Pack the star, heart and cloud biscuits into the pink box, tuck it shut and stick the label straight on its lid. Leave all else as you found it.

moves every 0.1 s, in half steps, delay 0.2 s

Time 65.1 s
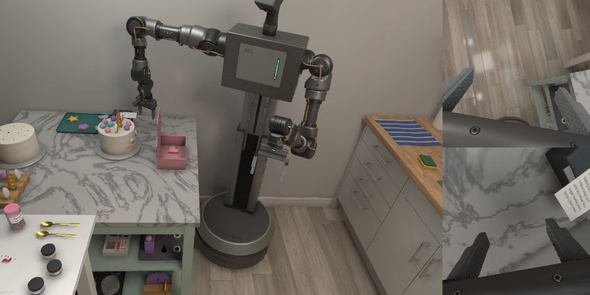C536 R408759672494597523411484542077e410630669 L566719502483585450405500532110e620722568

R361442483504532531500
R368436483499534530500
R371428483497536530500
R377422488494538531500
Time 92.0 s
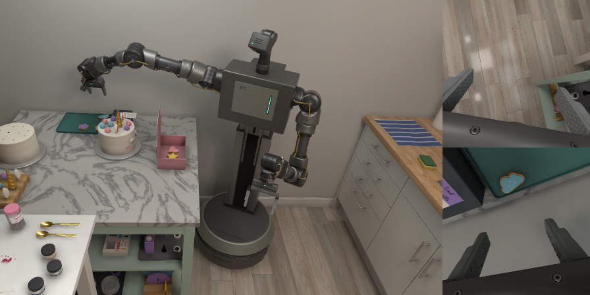C536 R343741685503591542400500507075e409662645 L566768502483585450405500532110e621771569

R502540501e500542503 L502542501e500542500
R502542501e500542503 L500542500e500542500
R500540500e502540501 L500540500e498542499
R500542500e500542500 L500542500e500542500
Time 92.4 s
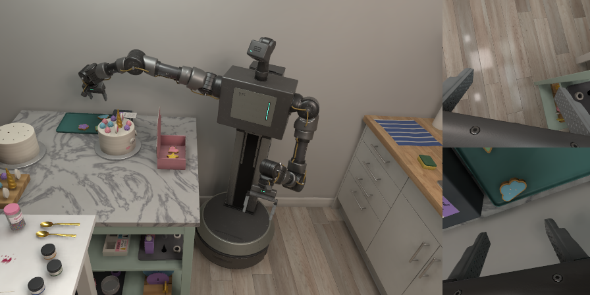C536 R343750685503591542400500507075e409671645 L566777502483585450405500532110e621779569

R501542498e502540501 L500542500e500542500
R500540500e502540501 L500542500e500542500
R500540500e502540501 L501540498e500542500
R500538500e500540503 L501540498e498542499
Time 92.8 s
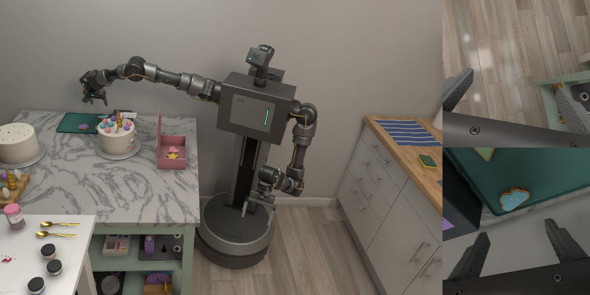C536 R343758685503591542400500507075e409679645 L566786502483585450405500532110e621788569

R500534500e502536501 L500534500e497542495
R500526500e502530501 L500526500e495536493
R500516500e502518501 L502514501e495522496
Re500508503 L502508501e500510500
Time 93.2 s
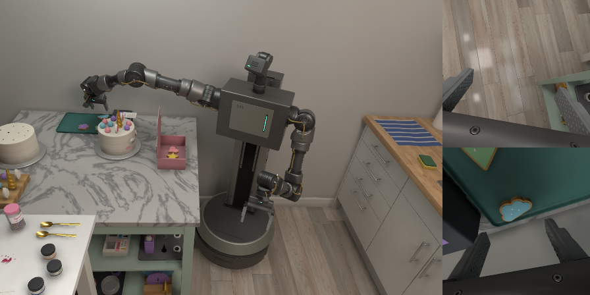C536 R343765685503591542400500507075e409687645 L566793502483585450405500532110e620796568

Le502502501
hold
hold
hold
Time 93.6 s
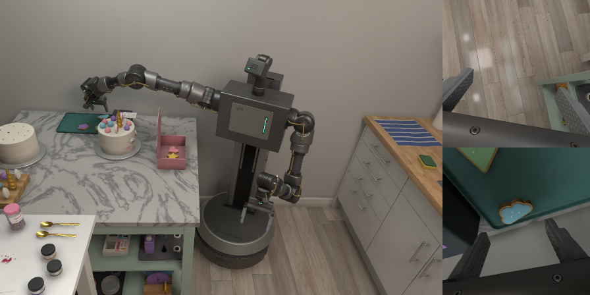C536 R343766685503591542400500507075e409688645 L566793502483585450405500532110e620797568

R502520507499498502500
R503542515499496502500
R504558524500494500500
R502560527500494500500
R501550521
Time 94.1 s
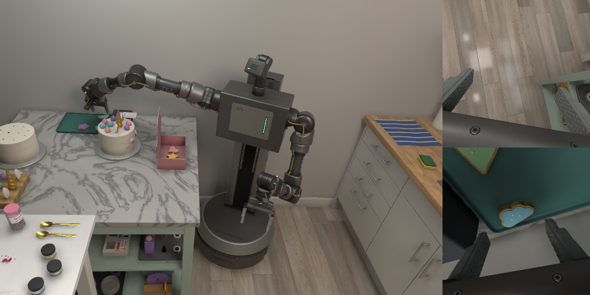C536 R343771687502591542400500505075e409691647 L566793502483585450405500532110e620797568

R500534516
R501524511
R501522511
R499514507
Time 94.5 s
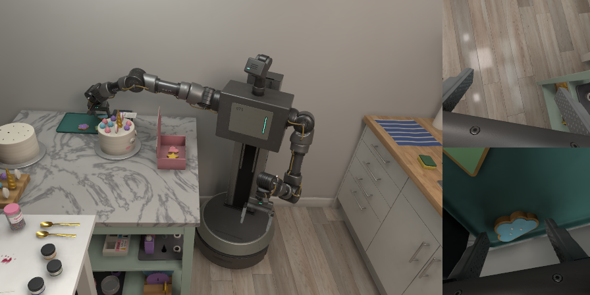C536 R343781691501591542400500503075e408696650 L566793502483585450405500532110e620797568

R500506503
hold
R503500500500500500497
hold
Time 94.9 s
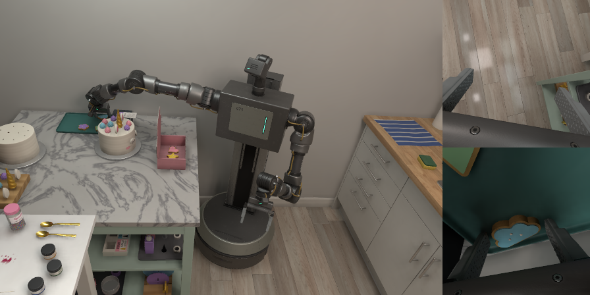C536 R344783693501591542400500503075e408698651 L566793502483585450405500532110e620797568

R500500500
R500500500500500500497
hold
R500498500500500500497
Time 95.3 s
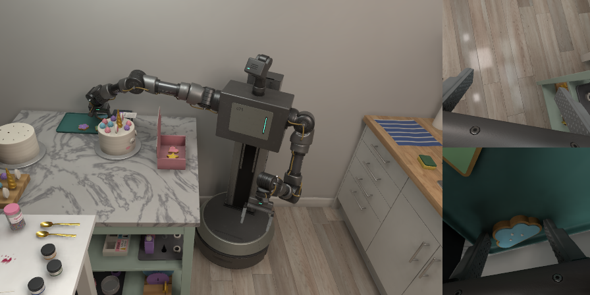C536 R344783693501591542400500503069e408698651 L566794502483585450405500532110e620797568

R500498500
R500500500500500500497
hold
R500500500500500500497
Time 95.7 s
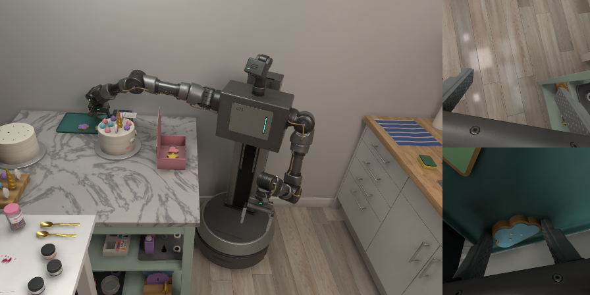C536 R344783693501591542400500503063e408698651 L566794502483585450405500532110e620797568

hold
hold
R503500500500500500497
hold
hold
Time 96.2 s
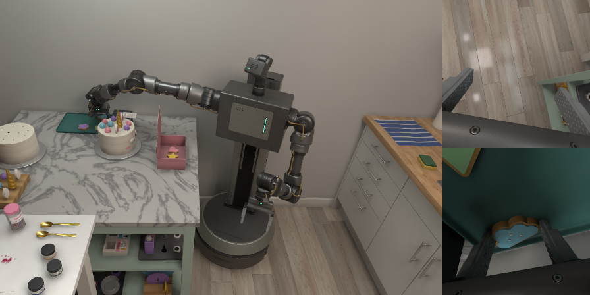C536 R343783693501591542400500503061e408698651 L566794502483585450405500532110e620797568

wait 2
R500496500 L500496500
R500488500e500490503 L500488500e500488500
R500478500e500480503 L500478500e500478500
R500468500e499470502 L500470500e502468501
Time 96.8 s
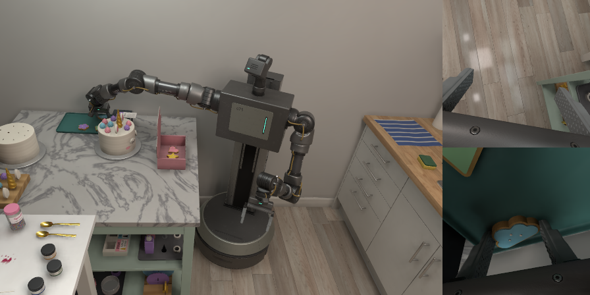C536 R344783693501591542400500503061e408697651 L566793502483585450405500532110e620797568

R502462501e500464500 L502464501e502462501
R500454500e500454500 L500456500e500456500
R500448500e500448500 L501448498e497454498
R500446500e502448501 L501446498e494454495
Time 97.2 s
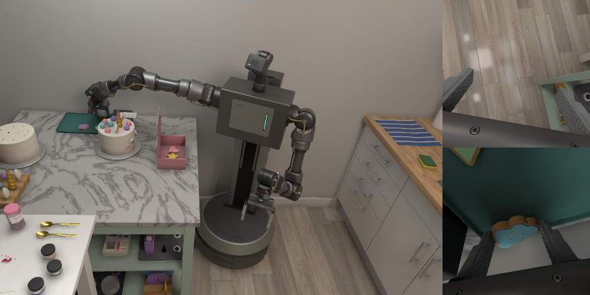C536 R344776693501591542400500503061e408689651 L566786502483585450405500532110e620789568

R500450500e502452501 L500450500e497456498
R502452501e500452500 L500452500e498454499
R502456501e500454500 L500456500e500456500
R500454500e500454500 L500454500e500456500
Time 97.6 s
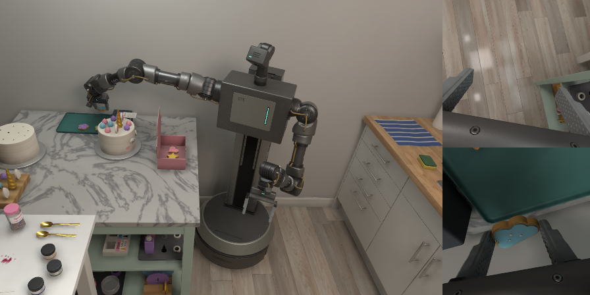C536 R343765693501591542400500503061e408679651 L566776502483585450405500532110e619780567

R500454500e500456500 L500454500e500456500
R501456498e499456502 L500456500e502456501
R501456498e499456502 L502458501e502456501
R500456500e500456500 L502458501e502456501
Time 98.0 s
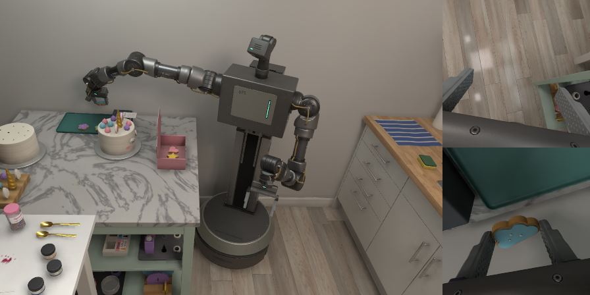C536 R344755693501591542400500503061e408670651 L566765502483585450405500532110e619770567

R500454500e500456500 L500456500e500456500
R502456501e500456500 L500456500e500456500
R500454500e502454501 L500454500e498456499
R502456501e500456500 L501456498e500456500
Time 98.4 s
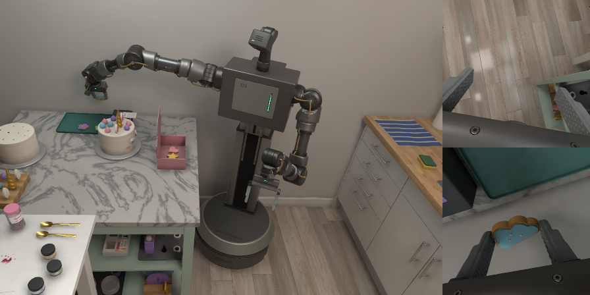C536 R344747693501591542400500503061e408661651 L566757502483585450405500532110e619761567

R500454500e500454500 L501454498e500454500
R500458500e500456500 L502458501e502456501
R500454500e500456500 L502456501e500456500
R503458500e500458503 L500460500e502458501
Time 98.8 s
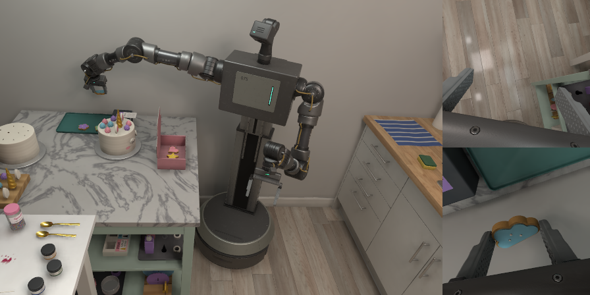C536 R344738693501591542400500503061e408652651 L566748502483585450405500532110e619752567

R501454498e500454503 L500454500e498456499
R502456501e500456500 L500456500e500456500
R500456500e500456500 L500456500e500456500
R500456500e500456500 L500456500e500456500
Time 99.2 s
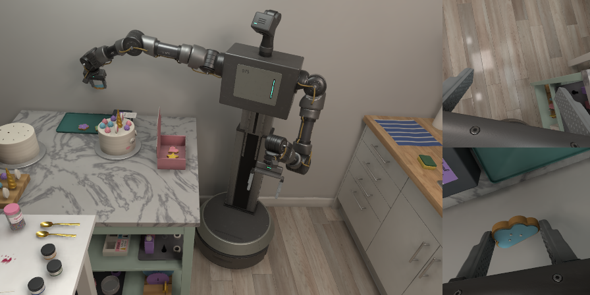C536 R344729693501591542400500503061e408643651 L566739502483585450405500532110e619743567

R500456500e500456500 L500456500e500456500
R500454500e500454500 L501454498e500456500
R502456501e500456500 L503458500e502456501
R502456501e500456500 L502458501e502456501
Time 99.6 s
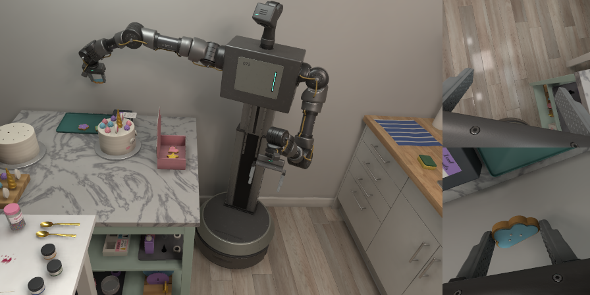C536 R343720693501591542400500503061e408634651 L566730502483585450405500532110e619734567

R501460498e499458502 L500460500e503456502
R501466498e499464502 L500466500e506458505
R500474500e499472502 L500476500e506468505
R500484500e500482500 L500484500e503480502
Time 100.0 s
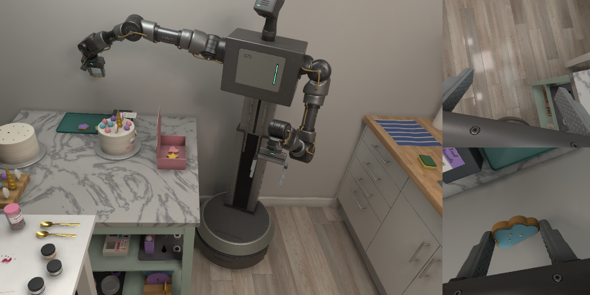C536 R344711693501591542400500503061e408625651 L566721502483585450405500532110e620725568

R500492500
R500496500
hold
hold
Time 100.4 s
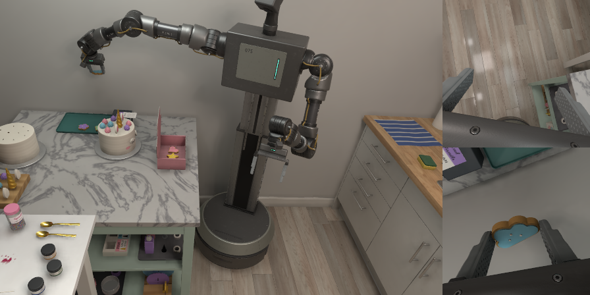C536 R344709693501591542400500503061e408623651 L566719502483585450405500532110e620722568

R512504491498492496500
R526514483496484489500
R553532468491468475500
R579544460489454466500
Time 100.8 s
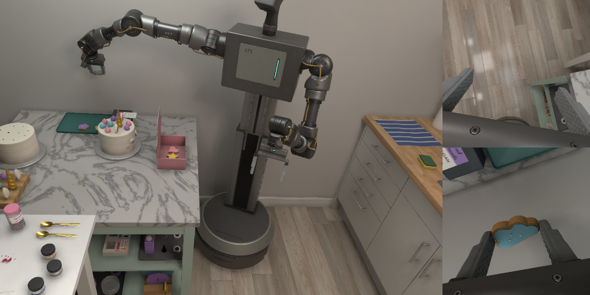C536 R346710691502591541400503498061e408621651 L566719502483585450405500532110e620722568

R595548460484448462500
R604546465481450462500
R610542470480452464500
R612538474479454466500e505476494
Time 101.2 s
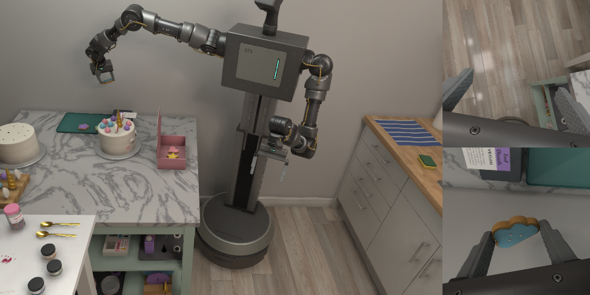C536 R364720683513593534411526463061e409614650 L566719502483585450405500532110e620722568

R613534476477454467500e505478494
R611530478478456470500
R612530481475456470500
R616528484475456470500
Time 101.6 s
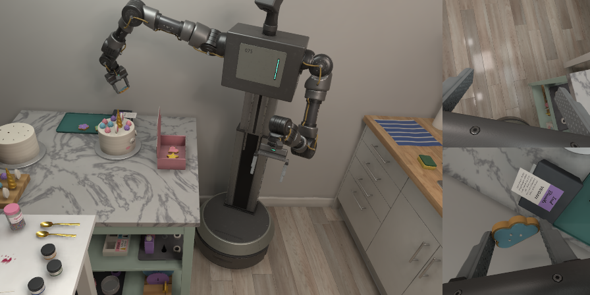C536 R387727678524594525436535432061e410609649 L566718502483585450405500532110e620722568

R615524486474458472500
R617522487473460473500
R615520486471460475500e497512500
R618518486470460477500e497514500
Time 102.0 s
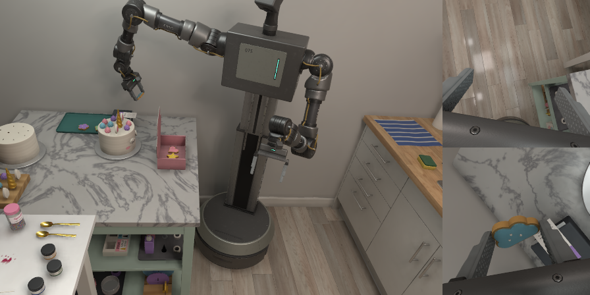C536 R411733675536592517467530410061e410609650 L566719502483585450405500532110e620722568

R618516486469460475500e496518505
R618514483469462475500e496522512
R618512483467462477500e495526513
R619508481463462479500e495528516
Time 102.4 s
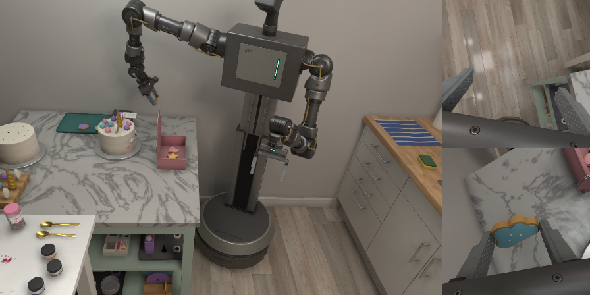C536 R435737671548587510498512401061e410612651 L566719502483585450405500532110e620723568

R617506480460462479500
R617504474459460481500
R615504470456460481500
R613506466454460481500
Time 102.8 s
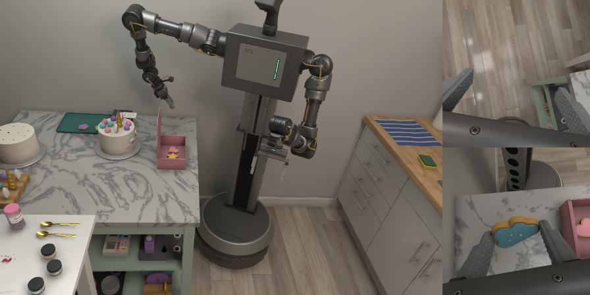C536 R459738667558581502526483405061e409619655 L566719502483585450405500532110e620722568

R606512459450460486500
R596518448445462492500
R577530431443464501500
R553542417446466511500
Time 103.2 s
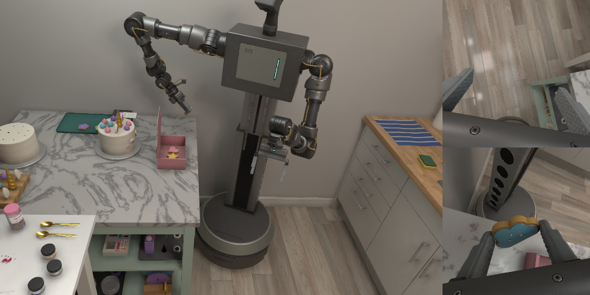C536 R482741658567574492547449428061e409631666 L566719502483585450405500532110e620722568

R525542400451472520500
R502536390455476528500
R483528385461482533500
R472524384468488538500
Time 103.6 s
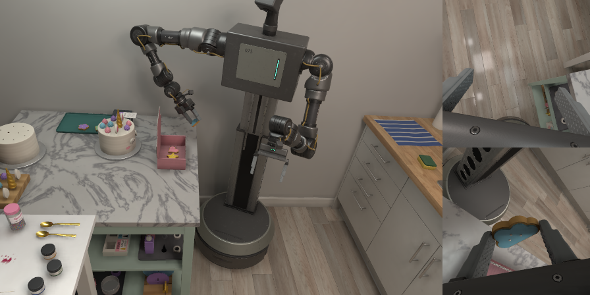C536 R488749639560577479567437461061e414647678 L566718502483585450405500532110e620722568

R461524388474492543500
R451528393480496548500
R445532398485500552500
R441530403486502553500
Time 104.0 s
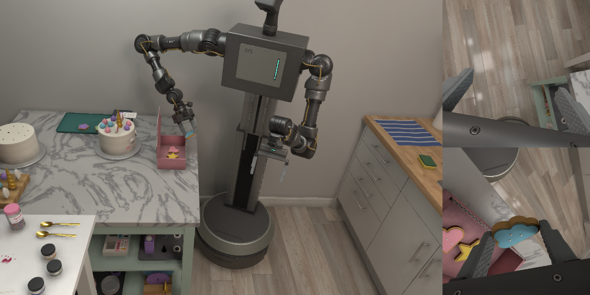C536 R481755615537586466586454478061e418662680 L566718502483585450405500532110e620722568

R438524411491504554500
R436518417495506552500
R447512438498506542500
R464506462501504528500
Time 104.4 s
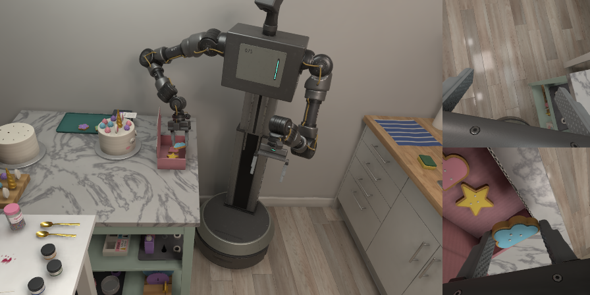C536 R468760597503591460597487478061e425681675 L566718502483585450405500532110e620722568

R483502486
hold
hold
hold
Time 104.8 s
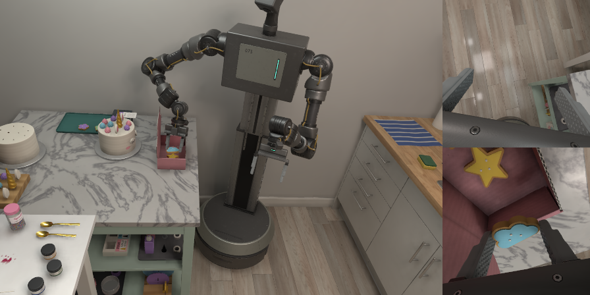C536 R463761591491591460597500477061e426686671 L566719502483585450405500532110e620722568

hold
R498520499499500502500
R497542500
R495558503
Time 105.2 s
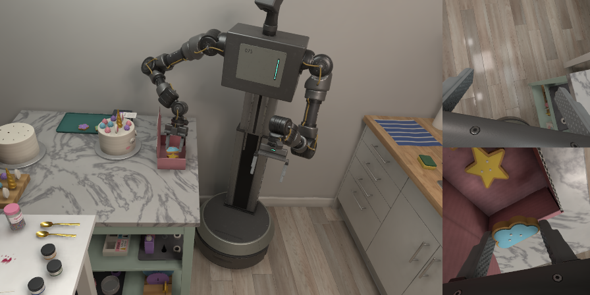C536 R463762591490591460597500477061e427687672 L566719502483585450405500532110e620722568

R493564502
R493562502
R496552502
R499542502e527524508
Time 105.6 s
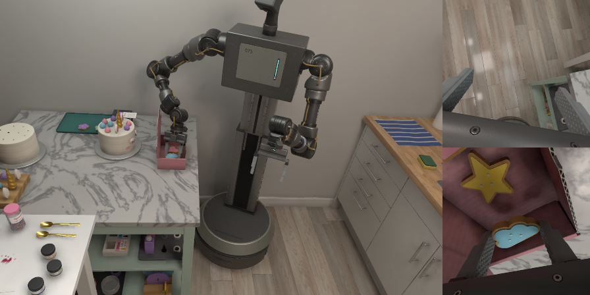C536 R461775592490591460597500477061e434693676 L566718502483585450405500532110e620722568

R501530498
R500524500 L502500501
R500522500500500500509
R500514500
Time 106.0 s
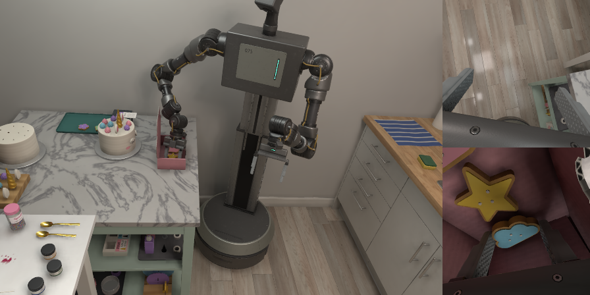C536 R461782592490591460597500477061e438697677 L566718502483585450405500532110e620722568

hold
hold
hold
hold
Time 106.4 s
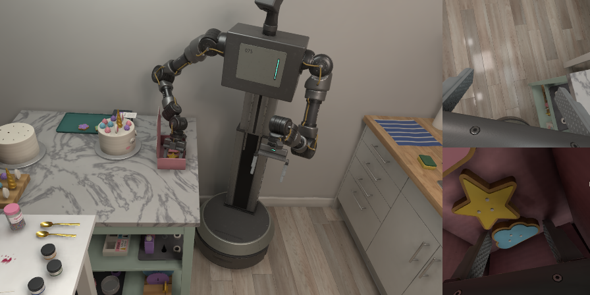C536 R461784592490591460597500476070e439698677 L566719502483585450405500532110e620722568

R500480500
R502460501
R502438501
R505430504
R502432504
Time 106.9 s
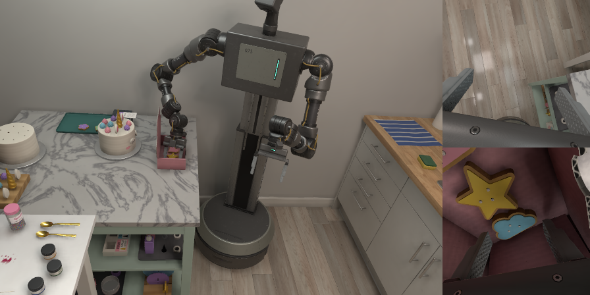C536 R462777592490591460597500476070e435694677 L566719502483585450405500532110e620722568

R503442505
R511458511499496494500
R524468521497494485500
R545474553495490471500
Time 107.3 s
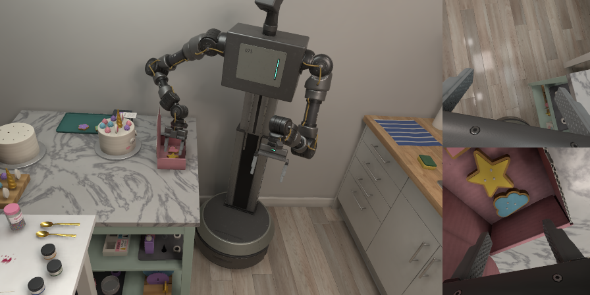C536 R463764593491591459597499477070e429687676 L566719502483585450405500532110e620722568

R563472582498486458497
R562472602503484454500
R553474610507484455500
R543472617513486457500
